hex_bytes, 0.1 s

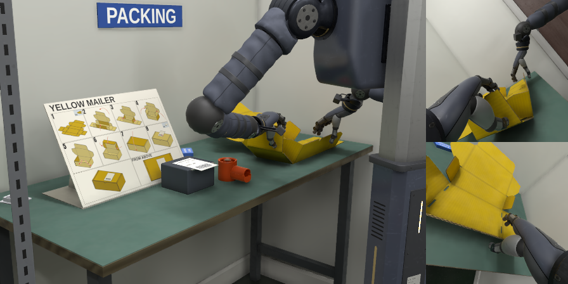R 439 423 1814, -1 100 1, -57 -1 82, 68, tips 23 44 125, 21 130 107, 4 124 114, -13 131 104, -31 125 83. L 221 378 1679, 36 71 61, -36 71 -61, 63, tips 15 -8 124, 24 -85 125, 6 -86 125, -10 -40 66, -22 -39 59. Base. Camera 486, 0 23 97, 100 0 0

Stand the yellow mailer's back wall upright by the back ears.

80080080080080080049B8008008008008008008008008008008008008008008007EF7E18297F08A58A2591800800800800800800800800800800800800800800800800800800
